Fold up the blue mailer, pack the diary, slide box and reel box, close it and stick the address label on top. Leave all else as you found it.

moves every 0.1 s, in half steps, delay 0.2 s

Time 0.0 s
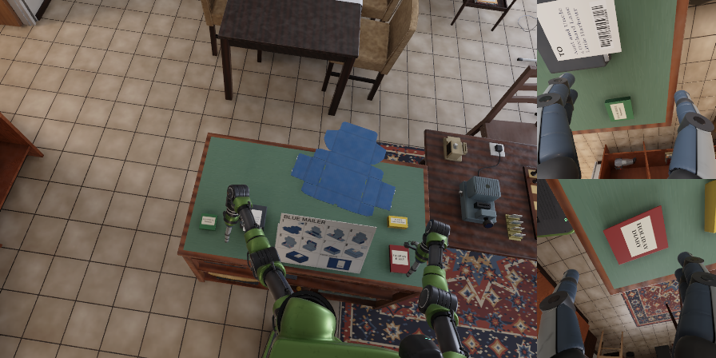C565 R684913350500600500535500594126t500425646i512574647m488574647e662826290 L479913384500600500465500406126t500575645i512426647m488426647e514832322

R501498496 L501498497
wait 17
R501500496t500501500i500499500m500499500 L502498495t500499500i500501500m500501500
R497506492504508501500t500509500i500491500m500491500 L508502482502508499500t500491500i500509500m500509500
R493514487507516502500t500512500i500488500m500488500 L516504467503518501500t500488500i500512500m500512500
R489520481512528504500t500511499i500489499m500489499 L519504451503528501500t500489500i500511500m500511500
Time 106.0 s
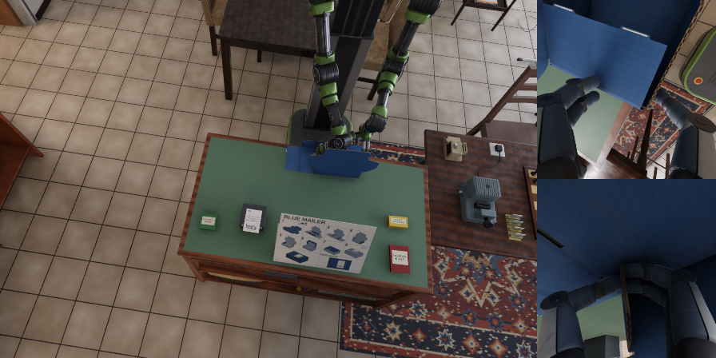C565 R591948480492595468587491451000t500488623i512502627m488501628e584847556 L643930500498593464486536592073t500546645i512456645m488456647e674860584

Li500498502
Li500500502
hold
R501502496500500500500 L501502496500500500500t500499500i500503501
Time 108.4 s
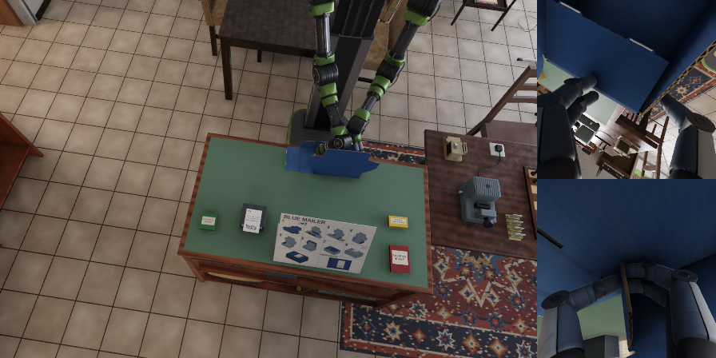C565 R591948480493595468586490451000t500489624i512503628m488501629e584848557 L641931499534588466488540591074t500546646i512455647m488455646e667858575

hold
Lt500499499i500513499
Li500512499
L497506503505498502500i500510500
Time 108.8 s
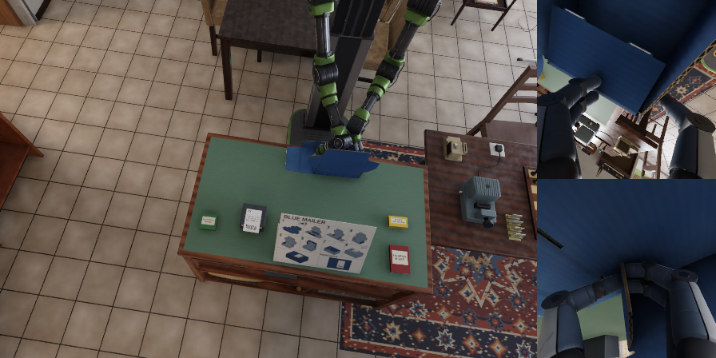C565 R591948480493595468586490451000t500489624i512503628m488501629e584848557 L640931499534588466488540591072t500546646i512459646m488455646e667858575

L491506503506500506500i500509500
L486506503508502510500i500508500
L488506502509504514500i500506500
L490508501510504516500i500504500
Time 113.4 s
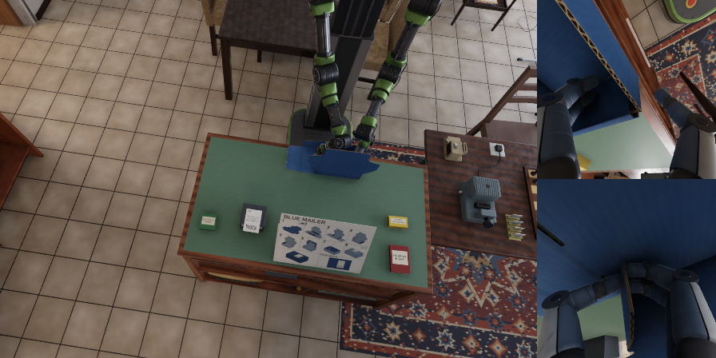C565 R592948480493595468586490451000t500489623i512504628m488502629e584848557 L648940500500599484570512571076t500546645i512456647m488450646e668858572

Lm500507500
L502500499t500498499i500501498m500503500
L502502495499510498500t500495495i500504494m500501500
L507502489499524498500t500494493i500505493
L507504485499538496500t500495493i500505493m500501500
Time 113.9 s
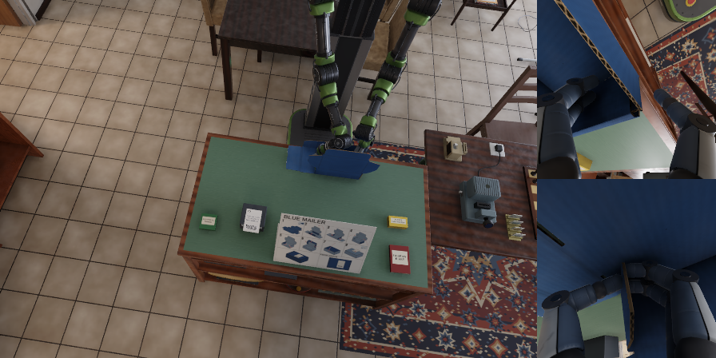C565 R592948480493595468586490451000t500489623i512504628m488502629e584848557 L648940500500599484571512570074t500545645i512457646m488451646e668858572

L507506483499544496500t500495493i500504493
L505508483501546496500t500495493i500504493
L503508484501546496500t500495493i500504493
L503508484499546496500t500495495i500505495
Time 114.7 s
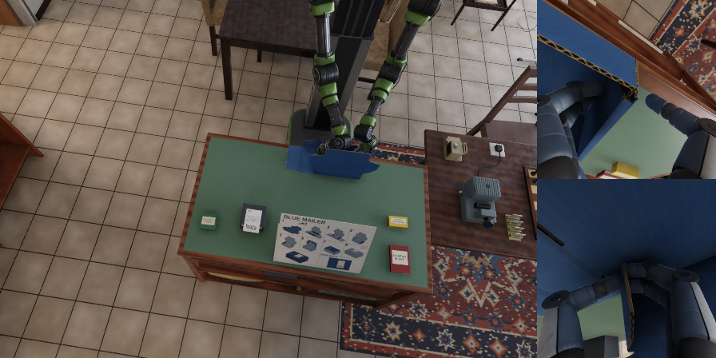C565 R592948480493595468586490451000t500489623i512504628m488502629e584848557 L649942495495599484596509527054t500531630i512468631m488451646e668858573

L498504488497546497500t500495500
L497502491497538497500t500495500i500501500
L496500495499526496500t500495500
L494500500499514498500t500495500
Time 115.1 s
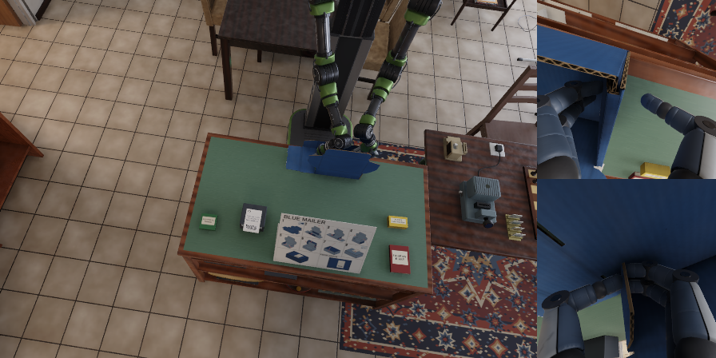C565 R592948480493595468586490451000t500489623i512504628m488502629e584848557 L649943492493598484600507497049t500524629i512466632m488451646e669858575

L492498503t500495500
L492498503t500495500
L492498503t500495500
L492498503t500495500
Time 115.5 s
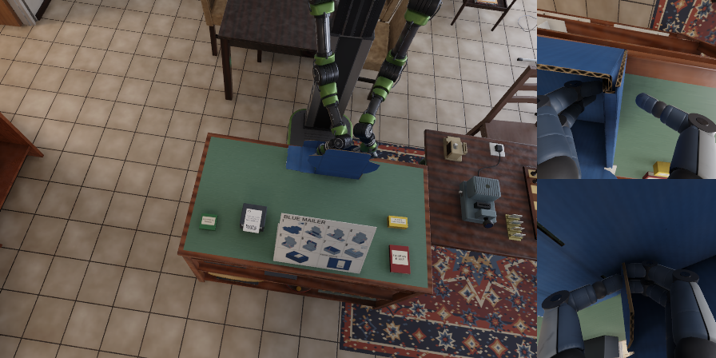C565 R592948480493595468586490451000t500489623i512504628m488502629e584848557 L648942492492598484599506491043t500518629i512466632m488451646e670859576

L491500503t500495500
L491500503t500495500
L491500503t500495500
Lt500495500
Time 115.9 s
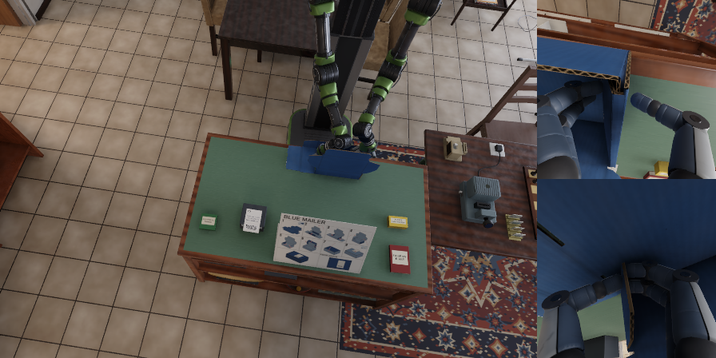C565 R592948480493595468586490451000t500489623i512504628m488502629e584848557 L647942492492598484599506491037t500513629i512466632m488451646e669859576

Lt500495500
L496498501t500496497i500505499m500507500
Lt500490491i500512496m500517499
Lt500484486i500518494m500525497
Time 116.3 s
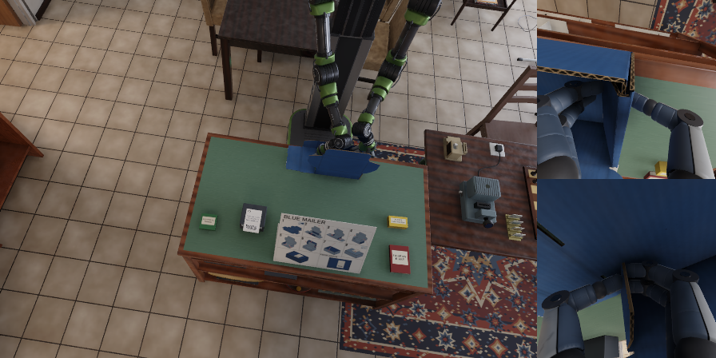C565 R592948480493595468586490451000t500489623i512504628m488502629e584848557 L647942493492598484599506491032t500509630i512466632m488453646e669859576

Lm500521497
Lt500485490i500513495m500514498
Li500513495m500509498
L494496496
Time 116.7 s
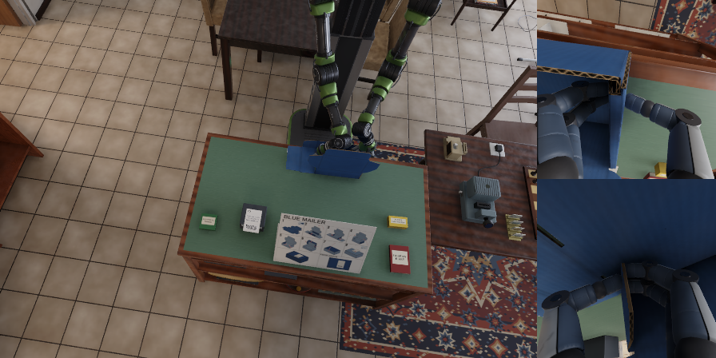C565 R591948480493595468587490451000t500489623i512504627m488502629e584848558 L647943493492598485599507491014t500504626i512474629m488472645e670859577

Lt500486491i500512496m500507498
Lm500507498
Lm500507497
Lt500487490
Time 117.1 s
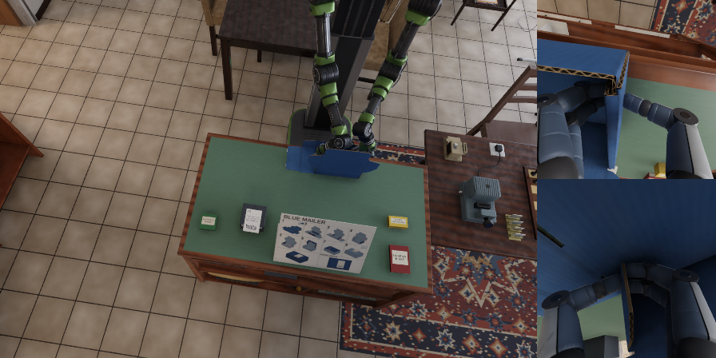C565 R591948480493595468587490451000t500489623i512503627m488502629e584848558 L647943493492598485599507492010t500502626i512476629m488474644e670859577

hold
Lt500486490i500511496m500505496
hold
Lm500504497
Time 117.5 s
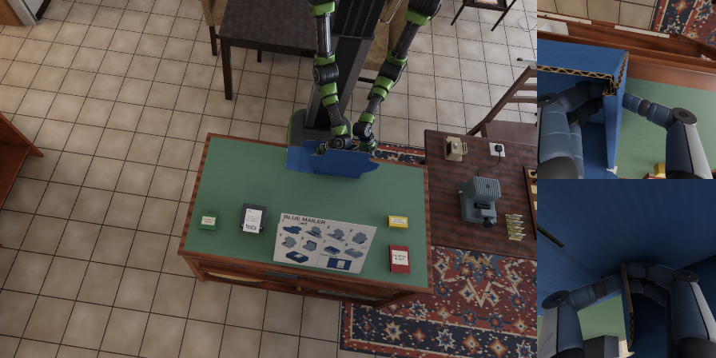C565 R591948480493595468587490451000t500489623i512503627m488502629e584848558 L648943493492598485599507492007t500501626i512477629m488476643e670859577

Lm500502499
R497500499500500500500
Lt500488491
Lt500487491i500511496m500502498
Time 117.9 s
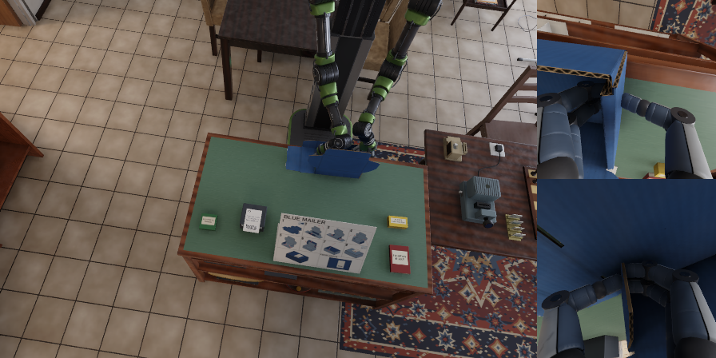C565 R591948480493595468587490451000t500489623i512503627m488502629e584848558 L648943494492598485599507492005t500500626i512479629m488478641e670859577

Lm500503497
Li500512495m500503497
hold
R501498502500500500500 Lm500502498
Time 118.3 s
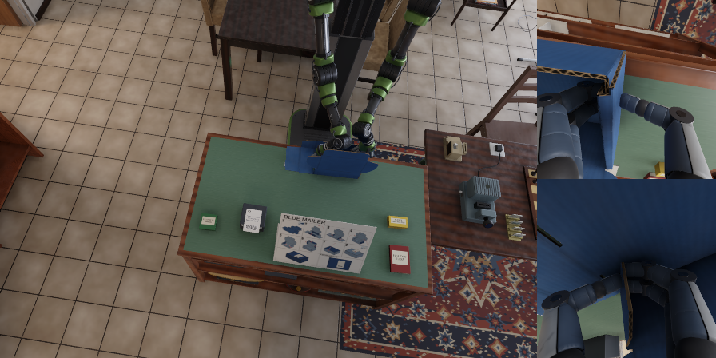C565 R591947479493595468586490451000t500489625i512503629m488501629e583849558 L647942493492598485599507492003t500498626i512478629m488477639e670859577

hold
hold
Lt500488491i500514494m500503498
hold
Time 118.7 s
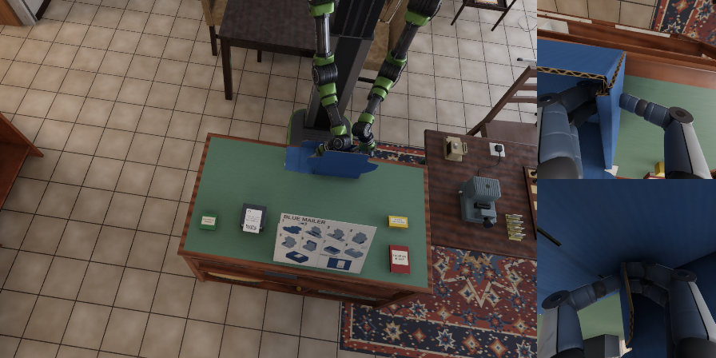C565 R591947479493595468586489450000t500489625i512503630m488501629e583849558 L647942493492598485599507492003t500498626i512478629m488477639e670859577

R499498503500500500500
hold
hold
hold
hold
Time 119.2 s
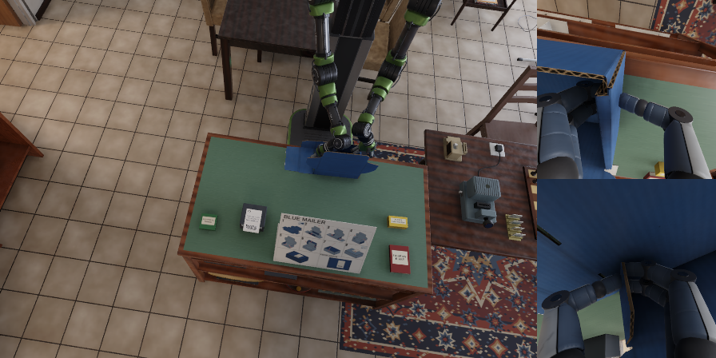C565 R590947479493595468586489450000t500489625i512503630m488501630e583849558 L647942493492598484599507492003t500498626i512478629m488477638e670859577

Rt500509495i500491494m500493495 Lt500488490i500515493m500502499
Rt500501499i500498499m500499499
Rt500499500i500501500m500501500
Rt500498500i500502500m500502500
Rt500497500i500503500m500503500
Rt500493501i500508500m500509500
Rt500485503i500517500m500518500
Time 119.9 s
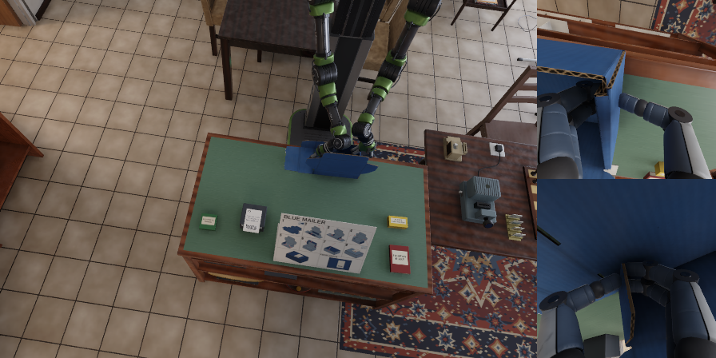C565 R590947479493595468586489450001t500486625i512505630m488503630e583849558 L646942493492598484599507492003t500497626i512477629m488476638e670859577

Rt500483503m500517500 Li500516492m500503500
Rt500484503
Rt500489502
Rt500493502
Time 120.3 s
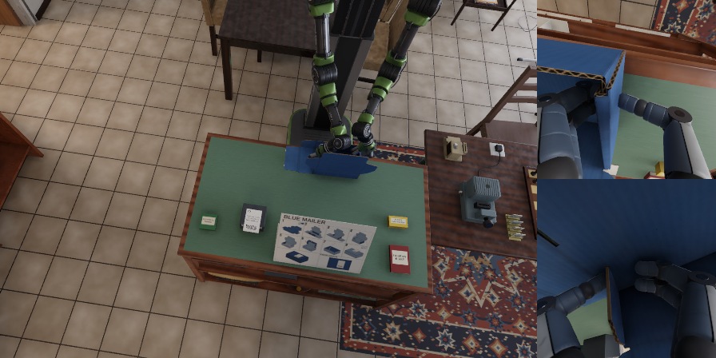C565 R591947479493595468586489450035t500468628i512521630m488520630e583849558 L646942493492598484599507492003t500497626i512477629m488476639e669859577

Rt500496502
Rt500499502
hold
Rt500501501 Lt500488490i500517491m500502500
Rt500502501
Rt500503501
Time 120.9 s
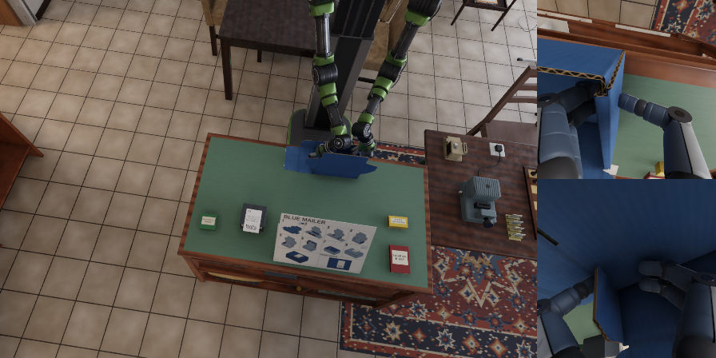C565 R591946479493595468586490450040t500465630i512522631m488522630e583849558 L646942493492598484599507492003t500497626i512477629m488475639e669859576

Rt500503501
Rt500504500
Rt500504500
Rt500504500
Rt500504500
hold
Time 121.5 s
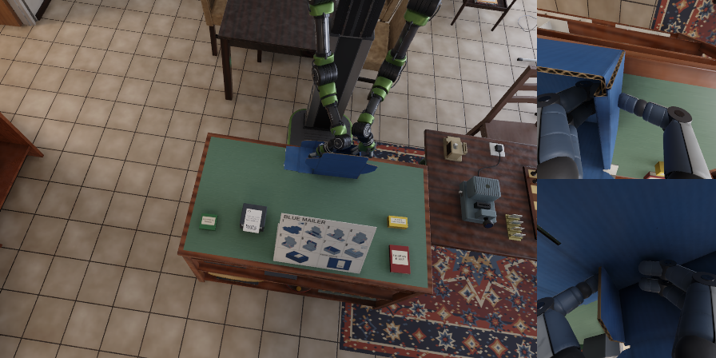C565 R590946479493595469586490450037t500468630i512522631m488522630e583849558 L646942493492598484599507492003t500497625i512477629m488475639e669859576

hold
hold
Li500518490m500501500
hold
Rt500502499
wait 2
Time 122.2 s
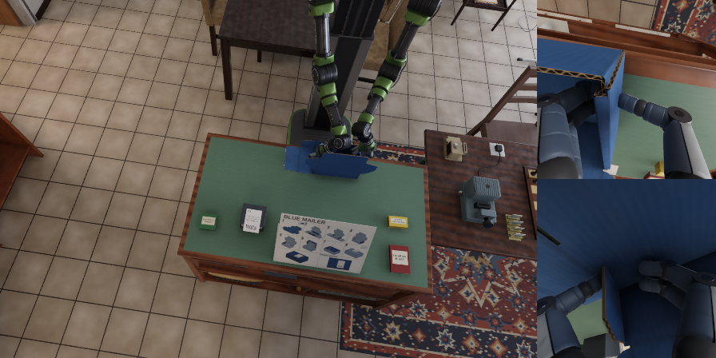C565 R590947479493595468586490450035t500470630i512522631m488522630e583849558 L646942493492598484599507492003t500497625i512477629m488475639e669859576

Rt500501500
hold
R501500502t500500501
hold
Rt500499500
Rt500499500
hold
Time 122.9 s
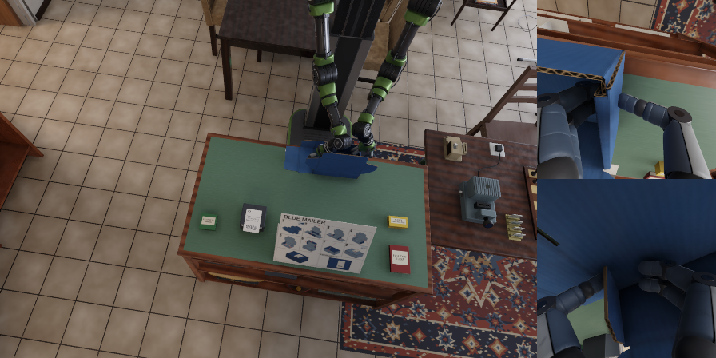C565 R591947479493595468586490450034t500471629i512522631m488522630e583849558 L646942493492598484599507492003t500497625i512477629m488475639e669859576

Li500518489m500501501
Rt500499501
hold
hold
hold
hold
hold
Rt500499501
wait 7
R499502509499498498500t500498500
R496504525502494493500
R496496537501492485500
R497476539500490477500t500498501
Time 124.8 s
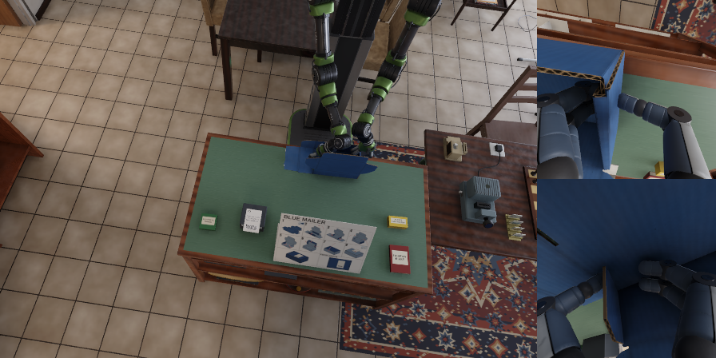C565 R591947480494595468587489451035t500470629i512522631m488522630e582850560 L646942493492598484599507492003t500496625i512477628m488475640e669859577

R498456535498490471500 Li500519488
R499440528497490469500t500500501
R502438525496490472500t500501500
R508442523497490473500t500502499
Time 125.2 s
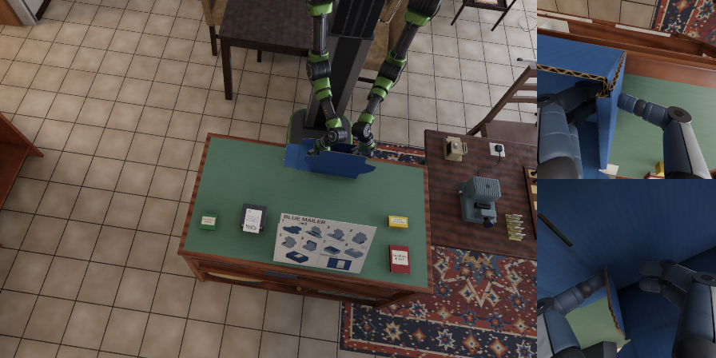C565 R591942485508595468587478456037t500468630i512522631m488522630e577855570 L646942493492598484599507492003t500496625i512477628m488474640e669859577

R521450518495488474500
R541460513493484475500
R556468508491480474500t500501500
R563472503488474472500
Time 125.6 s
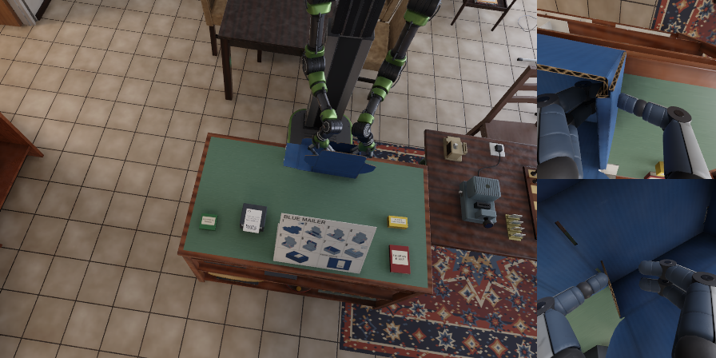C565 R593933489525591467585463462036t500469629i512522631m488522630e572858581 L646942493492598484599507492003t500496625i512477628m488474641e669859576

R561476499485472469500t500503500
R557480493484468467500t500505500
R557484486484468467500t500506500
R561488480484468467500
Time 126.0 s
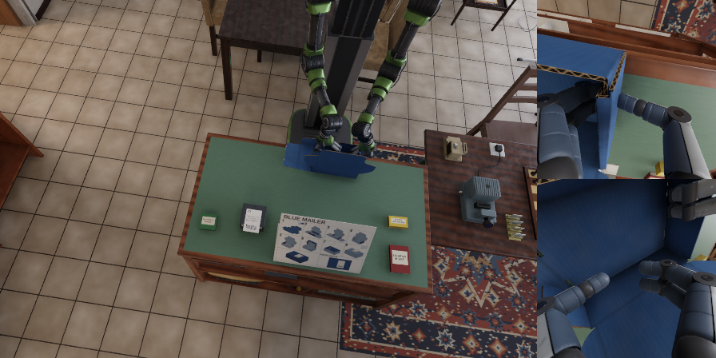C565 R605928488547581467581445481033t500472629i512522631m488522630e571859586 L646942493492598484599507492003t500496625i512477628m488474641e669859576

R573490474486468467500
R589492470487470464500
R605490467490470461500
R615488470494474460500
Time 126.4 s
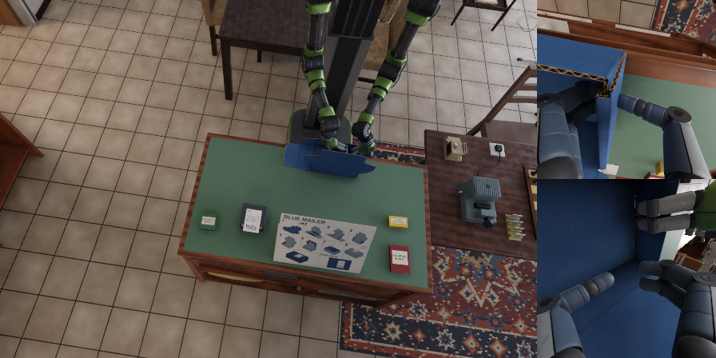C565 R616926485566569471572431498029t500476629i512522631m488522630e571859584 L646942493492598484599507492003t500496625i512477628m488474641e669859576

R613486472496476459500
R603486480497480463500
R588488486499482467500
R571494492499486475500
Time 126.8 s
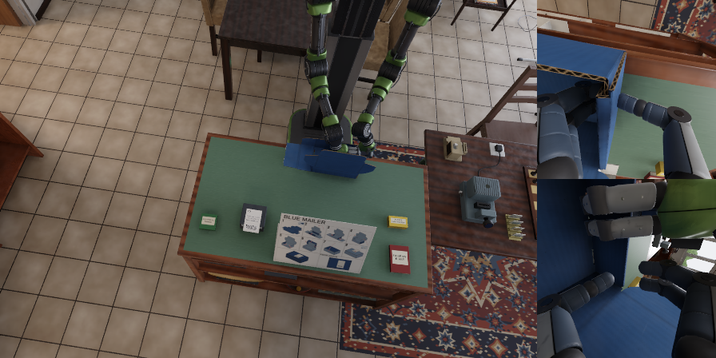C565 R636924480584551480553416511029t500477629i512522631m488522630e575856574 L646942493492598484599507492003t500496625i512477628m488474641e669859576

R551500495500490481500
hold
R513504502
Rt500496502
